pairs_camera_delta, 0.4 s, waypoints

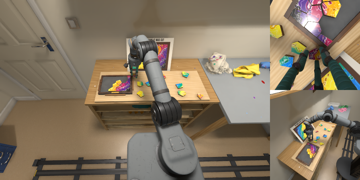R 1 -135 981, 1 56 83, -99 -9 7, 41. Base. Camera 813, 0 -58 -82

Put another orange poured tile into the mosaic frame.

position x=-83 y=+29 z=-14 rotation rx=-1.2 ry=-12.1 rz=-17.6 grip=-6 | base forward=+0 left=+0 turn_left=+0.0
